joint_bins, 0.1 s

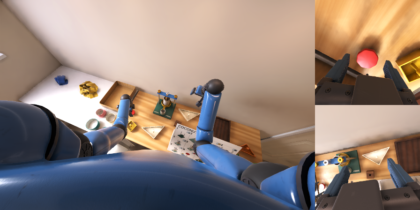R joints -1 15 120 0 -110 15, 553 -207 367, 42 0 -91, -22 -97 -11, 94. L joints 15 17 59 0 -76 -93, 507 328 45, 0 0 -100, -98 -21 0, 84. Torso joints 833. Base. Camera 96 10 962, 49 8 -87, 15 -99 0

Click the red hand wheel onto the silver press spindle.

128 128 128 128 128 128 255 128 131 118 128 135 128 228 128 128 128 128
